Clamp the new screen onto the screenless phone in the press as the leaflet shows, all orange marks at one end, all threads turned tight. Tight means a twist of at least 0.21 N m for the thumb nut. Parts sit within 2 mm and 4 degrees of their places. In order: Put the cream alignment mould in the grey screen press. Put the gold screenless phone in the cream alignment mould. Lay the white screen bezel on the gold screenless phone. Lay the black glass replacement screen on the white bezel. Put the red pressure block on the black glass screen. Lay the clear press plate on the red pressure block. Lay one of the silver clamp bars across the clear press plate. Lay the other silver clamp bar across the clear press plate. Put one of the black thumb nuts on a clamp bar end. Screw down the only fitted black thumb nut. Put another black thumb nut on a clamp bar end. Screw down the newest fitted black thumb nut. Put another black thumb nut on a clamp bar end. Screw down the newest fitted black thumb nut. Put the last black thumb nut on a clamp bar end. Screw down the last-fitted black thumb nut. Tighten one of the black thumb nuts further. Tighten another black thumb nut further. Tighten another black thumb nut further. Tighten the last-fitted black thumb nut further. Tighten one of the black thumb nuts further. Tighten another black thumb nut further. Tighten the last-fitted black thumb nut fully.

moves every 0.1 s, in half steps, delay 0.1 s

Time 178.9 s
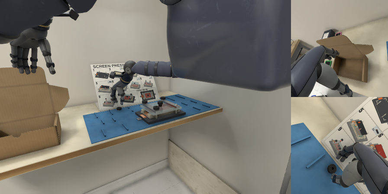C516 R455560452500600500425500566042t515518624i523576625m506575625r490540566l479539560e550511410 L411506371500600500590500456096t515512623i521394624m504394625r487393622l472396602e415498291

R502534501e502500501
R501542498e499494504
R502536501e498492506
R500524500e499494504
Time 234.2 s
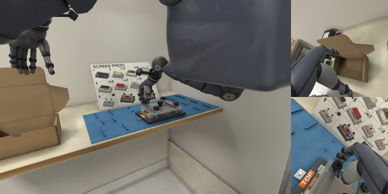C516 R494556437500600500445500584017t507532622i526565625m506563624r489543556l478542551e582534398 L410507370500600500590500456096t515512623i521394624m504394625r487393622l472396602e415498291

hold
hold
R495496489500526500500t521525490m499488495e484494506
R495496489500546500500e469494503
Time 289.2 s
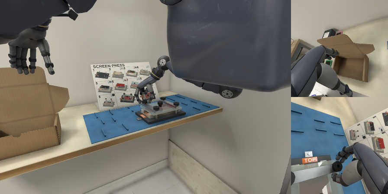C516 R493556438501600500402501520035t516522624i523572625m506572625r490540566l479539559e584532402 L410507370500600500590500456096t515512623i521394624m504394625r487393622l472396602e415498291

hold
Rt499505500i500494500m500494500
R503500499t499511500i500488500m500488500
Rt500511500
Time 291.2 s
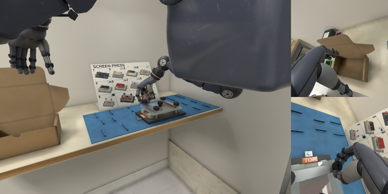C516 R493556438500600500403500523020t514529624i524565626m506563625r490541556l478542551e584533401 L410507370500600500590500456096t515512623i521394624m504394625r487393622l472396602e415498291

R500500500500560500500e494518469
R501498498502540501500t505525491i498486495m499491496
R502498501t509531488i497484494m499487494
Rt511534485i497482493m499484493
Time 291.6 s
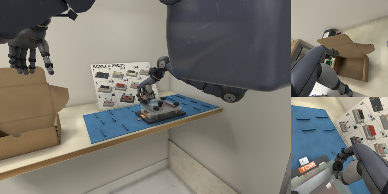C516 R493556437500600500413500549019t510530623i524564625m506564625r490543556l478542551e583535397 L410507370500600500590500457096t515512623i521394624m504394625r487393622l472396602e415498291

Rt512535484i496482493m499484493
R502498501500510500500t512535484i496481493
R500498500500538500500e496500499
R502498501500554500500t513534485i497482493e494498505
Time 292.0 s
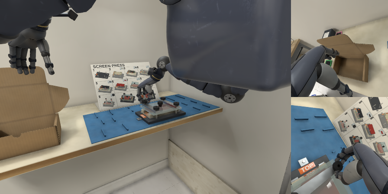C516 R493556437500600500420500559018t508530623i524563625m506563625r490543556l478542551e583535396 L410507370500600500590500457096t515512623i521394624m504394625r487393622l472396602e415498291

R503498502500536500500t515532486m500485493
Rt517530488i497485495m500485494
Rt518529488m499486494
Rt519528489i497486495
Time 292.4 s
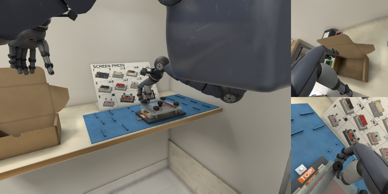C516 R493556437499600500429500571018t507531623i524563625m506564625r490543556l478542551e583535396 L410507370500600500590500457096t515512623i521394624m504394625r487393622l472396602e415498291

Rt513519495i498491497m499491497
Rt503505499i499498499m501498499
Rt499499500i500501500m501501500
Rt500498500i500502500m501502500
Rt500497500i500503500m500503500
R500498500t501494500i499504500m500505500r500500501l500500501
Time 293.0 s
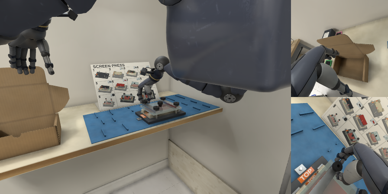C516 R494556438500600500430500571023t506529623i525566625m507566626r490543556l478542551e583535397 L410507370500600500590500456096t515512623i521394624m504394625r487393622l472396602e415498291

Rt505493501i499507500m499506500r500498504l500498504
Rt506495501m499504500r500499503l500499503
R504494501t506498501i500502500r500498506l501498505
R519476508500498500500l500500503
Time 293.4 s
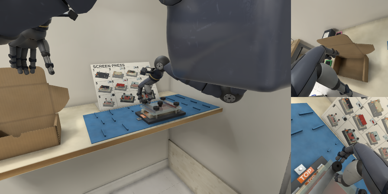C516 R494555438500600500430500571035t511522624i524573625m506572626r490541559l478540554e582535397 L410507370500600500590500456096t515512623i521394624m504394625r487393622l472396602e415498291

R540466520500492500500t503500500r500500504l500500503
R566478535500484500500r500500502l500500502
R588494548500478500500t501500500r500500502
R599502553498478499500r500500502
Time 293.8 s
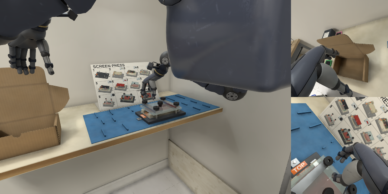C516 R504550443500600500424500565035t515522624i524572625m506572625r490541564l478540558e595533401 L410507370500600500590500456096t515512623i521394624m504394625r487393622l472396602e415498291

R588506548498480499500r500500502l501500501
R554524527500488500500
R520536509
R503524502500498500500
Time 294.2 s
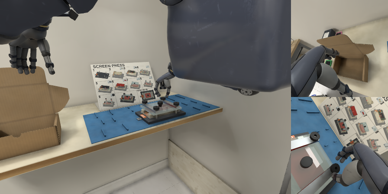C516 R520554451500600500417500556035t515522624i524572625m506572625r490540566l479540559e607530402 L410507370500600500590500456096t515512623i521394624m504394625r487393622l472396602e415498291

hold
hold
hold
Rt500505500i500494500m500494500
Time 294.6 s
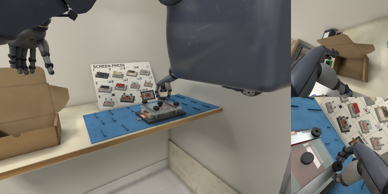C516 R520556452500600500417500555035t515522624i524572625m506572625r490540566l479540559e607530401 L410507370500600500590500456096t515512623i521394624m504394625r487393622l472396602e415498291

Rt500509500i500491500m500491500
Rt501512498i499494499m500494498r500500498l500500499
Rt503525492i498488496m500489495r500500497l500500498
Rt504536483i497482493m499484492l500500497
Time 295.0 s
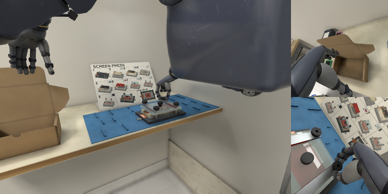C516 R520556452500600500417500555022t515528624i524566625m506565625r490541565l479540559e607530401 L410507370500600500590500456096t515512623i521394624m504394625r487393622l472396602e415498291

Rt504536483i497481493r500500497
Rt505537483i497478492m499483493r500500497l501501498
Rt505536483r500500497l501501498
Rm500484493r500500497l500501498
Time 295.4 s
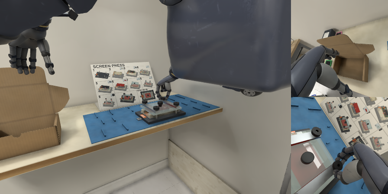C516 R520556452500600500417500555019t515530624i523566625m505563624r490540562l479540556e607530401 L410507370500600500590500456096t515512623i521394624m504394625r487393622l472396602e415498291

Rl500500498
Ri498479493r500501497l500500498
R500498500500510500500t505535484i498480493m500486494l500501498
R500498500500542500500
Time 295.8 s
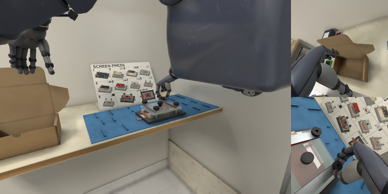C516 R520556452500600500418500558019t515530624i525566625m506563624r490541558l479541553e606531401 L410507370500600500590500456096t515512623i521394624m504394625r487393622l472396602e415498291

R500498500500560500500t504533485i496481493m500487494r499501498l500501498
R500498500500540500500t506532486i496483494
Rt509530487i496484494
Rt511530488r500501499
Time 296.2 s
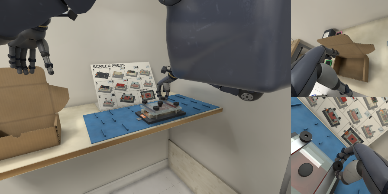C516 R520556451500600499438500578018t509531623i524564625m507564625r490542556l478542551e602534397 L410507370500600500590500457096t515512623i521394624m504394625r487393622l472396602e415498291

Rt512529488i497485495
R502498501501510498500m499486494
R502498501501540498500t512529488r500501500
R502498501500558500500t513529488
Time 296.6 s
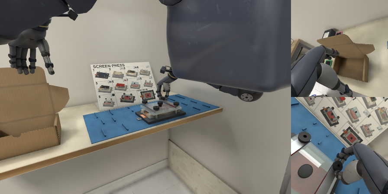C516 R520556451500600500448500585018t509531623i525564625m507565625r490543556l478542551e599536395 L410507370500600500590500457096t515512623i521394624m504394625r487393622l472396602e415498291

R502498501500538500500
Rt517528489i497487495
R504498501500504500500t519528489
Rt520527489
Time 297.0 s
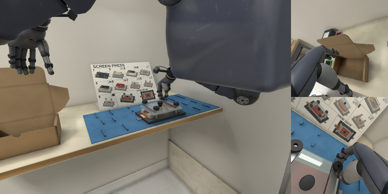C516 R520556451499600500462500593017t506531623i525563625m508565625r490543556l478542551e596537393 L410507370500600500590500457096t515512623i521394624m504394625r487393622l472396602e415498291

R502498501t521527489
Rt514518494i497492497m498490496
Rt502505499i499498499m500498499
R498496499t498499500i499500500m501503501
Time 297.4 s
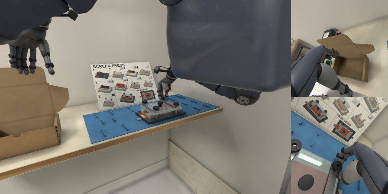C516 R520556452499600500463500593018t508531623i526564625m506564624r490543556l478542551e596537393 L410507370500600500590500456096t515512623i521394624m504394625r487393622l472396602e415498291

Rt498498500i500501500m501504501
Rt500497500i500502500m501505500
Rt501494500i500504500m501506500r500499501l500500501
Rt506492501i499507500m500505500r500498504l500498504
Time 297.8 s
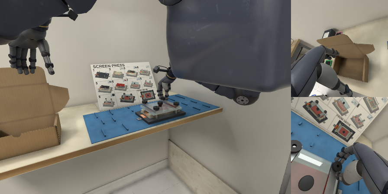C516 R520555452500600500463500593026t506527623i526567625m508570625r490543556l478542551e595537393 L410507370500600500590500456096t515512623i521394624m504394625r487393622l472396602e415498291

Rt507494501i498505500m499502500r500499503l501497504
R503496495t506498501r500499506l500499504
R510478482501494498500t504500500i499500500m499500500l500500502
R519466465501488498500t502500500l500500502
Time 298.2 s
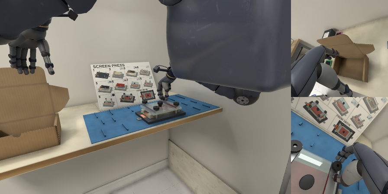C516 R521553450500600500462500592036t513522624i524573625m507572625r490541562l478540556e596537393 L410507370500600500590500456096t515512623i521394624m504394625r487393622l472396602e415498291

R537476435498478499500r500500502e556498485
R550494413498470499500r500500502l500500502e583500467
R552502405499468502500r500500502e591496458
R546508415499472502500l501500502
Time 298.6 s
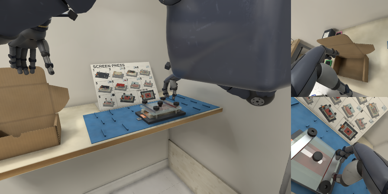C516 R530550433500600500444500583035t514522624i524572625m506572625r490541565l478540558e612537387 L410507370500600500590500456096t515512623i521394624m504394625r487393622l472396602e415498291

R528524449498484499500r500499501
R509536480498494499500
R502526494l500500501
hold
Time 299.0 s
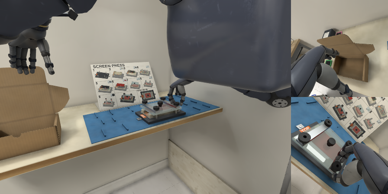C516 R534556426500600500438500579035t514522624i524572625m506572625r490540566l479540559e620536381 L410507370500600500590500456096t515512623i521394624m504394625r487393622l472396602e415498291

hold
Rt501501500i500499500m500499500
Rt501509500i500491500m500490500
R499500502t500511500i500489500m500488500
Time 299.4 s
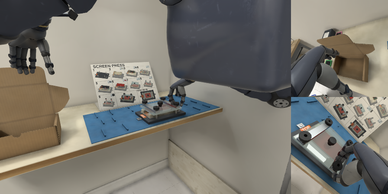C516 R534556426500600500438500579031t515524624i524569625m507570625r490540566l478540560e620536381 L410507370500600500590500456096t515512623i521394624m504394625r487393622l472396602e415498291

Rt500503500i500498500m500498500
R500500500t501511496i499496498m499497497r500500499l500500499
Rt503527489i498489495m499490494r500500497l500500497
Rt505537483i497482493m499483492l501500497
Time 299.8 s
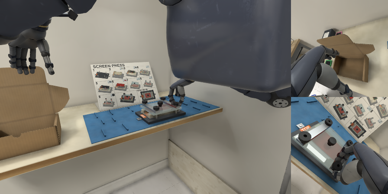C516 R534556426500600500438500579022t515529623i524566625m506565624r490540565l478540558e620536382 L410507370500600500590500456096t515512623i521394624m504394625r487393622l472396602e415498291

Rt504535484r500500497
Rt504536483i497480493m500482492r500500497l501501498
Rl500500498
Rt503536483r500500497l500500498
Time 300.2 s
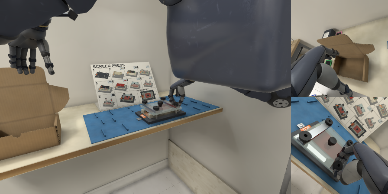C516 R534556426500600500438500579020t516530623i524565625m507565624r490540561l479540555e620536381 L410507370500600500590500456096t515512623i521394624m504394625r487393622l472396602e415498291

Rr500500497l500500498
R500498500500524500500
R500498500500558500500i497482494r500501498l500501498
R502498501500552500500
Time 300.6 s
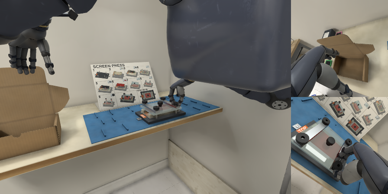C516 R534556426500600499455500590020t512530623i525564625m508566624r490540558l479540553e614540378 L410507370500600500590500457096t515512623i521394624m504394625r487393622l472396602e415498291

R502498501501524498500
Rt510536483r499501499l500501499
hold
R503498502500500500500t510532487i496486495m498483493
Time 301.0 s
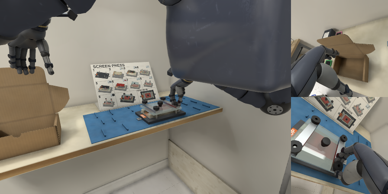C516 R534556426500600500465500594019t511530623i526563625m508566625r490541557l478542552e611541376 L410507370500600500590500457096t515512623i521394624m504394625r487393622l472396602e415498291

Rt504515495i498493498m499492497
R503496502t499500500i499500500m500501500r501499501l500499500
Rt500498500i500502500m500502500
Rt500498500i500503500m500503500
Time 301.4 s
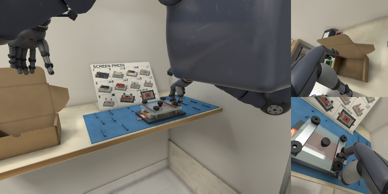C516 R534556426500600500465500594024t510527623i526565625m508567625r491540557l478541552e611541376 L410507370500600500590500456096t515512623i521394624m504394625r487393622l472396602e415498291

Rt500497500i500503500m500503500
Rt502494500i499505500m500504500r500500502l501499502
Rt503495500i498505500m499502500r500500504l501499505
Rt504497501i498503500r500499504
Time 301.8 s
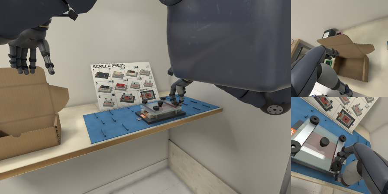C516 R534555426500600500465500594034t512522623i525571625m507571625r491540560l479540554e611541376 L410507370500600500590500456096t515512623i521394624m504394625r487393622l472396602e415498291

R500500500500486500500r499501504
R500502500500468500500r499501503l500500502
R500502500500460500500r499501503
R500500500499460502500t501500500r500500502l500500502
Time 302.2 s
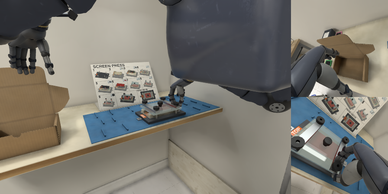C516 R534556426501600500448500585035t514521624i524572625m507571625r490541564l478540557e616538379 L410507370500600500590500456096t515512623i521394624m504394625r487393622l472396602e415498291

R500500500499474502500r500500502
R500500500500490500500
Rl500499501
hold
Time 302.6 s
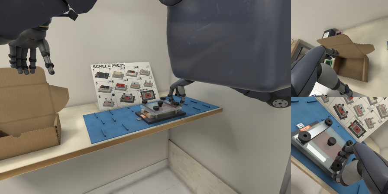C516 R534556426500600500438500578035t515521624i524572625m507571625r490541566l478540559e620536382 L410507370500600500590500456096t515512623i521394624m504394625r487393622l472396602e415498291

hold
Rl501500500
hold
R500502500
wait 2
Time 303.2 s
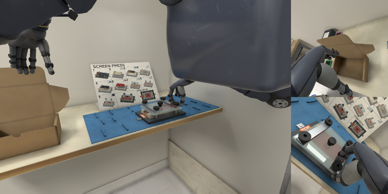C516 R534556426500600500438500578035t515521624i524572625m507571625r490541566l479539559e620536381 L410507370500600500590500456096t515512623i521394624m504394625r487393622l472396602e415498291

Rt500502500i500499500m500499500
Rt500510500i500491500m500491500
Rt500512500i500489500m500489500
Rt500506499i499498500m500498500
Rt502519494i498494498m499494497r500500498l500500498
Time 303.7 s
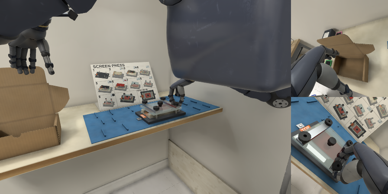C516 R534556426500600500438500579024t515527625i524566626m507565626r490541566l479539559e620536381 L410507370500600500590500456096t515512623i521394624m504394625r487393622l472396602e415498291

Rt504533486i498486495m499487493r500500497
R500500500t505538482i498482493m499483492l501500497
Ri498482493r500500497
Rt504538482i497479493m499481492r500500497l501501497
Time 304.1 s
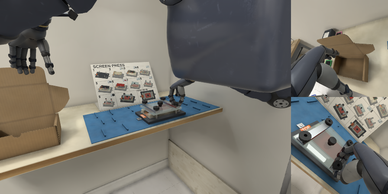C516 R534556426500600500438500579021t516530624i524566625m506565624r490541563l479539557e620536381 L410507370500600500590500456096t515512623i521394624m504394625r487393622l472396602e415498291

Rm499481491
Rr500500497l500500498
Ri496481493m499482492l500500498
Rt503536483i496482493m500483492r500501497l500500498
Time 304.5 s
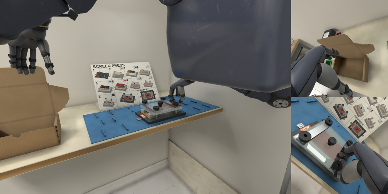C516 R534556426500600500438500579020t516530624i524565625m505564624r490540559l479540554e620536381 L410507370500600500590500456096t515512623i521394624m504394625r487393622l472396602e415498291

R499500502500510500500t503535485i497482494m500484493l500501498
R499500502500540500500t503534485i498483494r500501498
R500500500500560500500t503533486m500485494r500501498l500501499
R500500500500540500500t505533485m500485493l500501499
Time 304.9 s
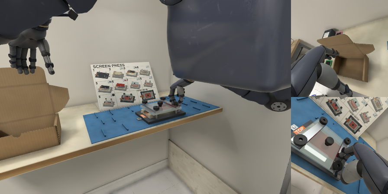C516 R534556426500600500460500591019t511530624i525564625m506565625r490542557l478541552e613540377 L410507370500600500590500457096t515512623i521394624m504394625r487393622l472396602e415498291

Rt508531487r499501499
Ri496486495r499501499
R502500501500502500500t510530488m499485494
hold
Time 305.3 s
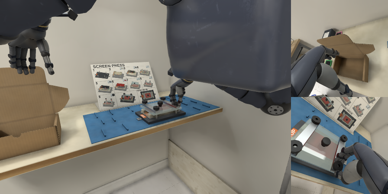C516 R534556426500600500465500594019t510530624i525564625m506565625r490543556l478542551e611541376 L410507370500600500590500457096t515512623i521394624m504394625r487393622l472396602e415498291

hold
R503498502t508520493i498491497m500490496
Rt502505499i500498499m500498499
Rt500499500i500501500m500501500
Rt500498500i500502500m500502500
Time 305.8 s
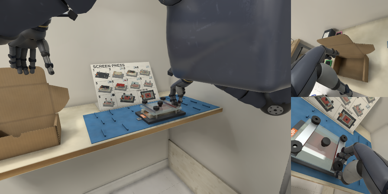C516 R534556426500600500465500594022t510529624i526565625m505566625r490543556l478542551e611541376 L410507370500600500590500456096t515512623i521394624m504394625r487393622l472396602e415498291

R502498501t500497500i499503500m500503500
Rt501494500i499505500m500505500r500500501l500500501
Rt503493500i499507500m501504500r500499504l500499504
R500500500500496500500t504496500i499504500m501503500l500499503
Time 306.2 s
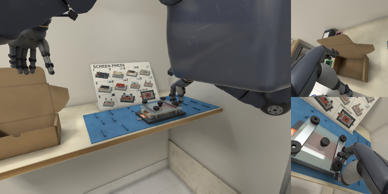C516 R534556426500600500465500594033t511523624i525571625m505570625r490542557l478541552e611541376 L410507370500600500590500456096t515512623i521394624m504394625r487393622l472396602e415498291

R500500500500480500500i499501500r500498506l501498505
R500500500500464500500t502500500r500500504l501500503
R500502500500460500500r500500504l500500503
R500502500500464500500r500500502l500500502
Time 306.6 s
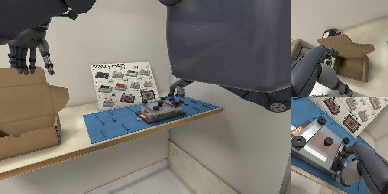C516 R534556426500600500446500584036t514521624i524572625m506572625r490541563l478540557e617538379 L410507370500600500590500456096t515512623i521394624m504394625r487393622l472396602e415498291

R500500500500478500500r500500502
hold
Rr500500501l501500501
Rr500499501
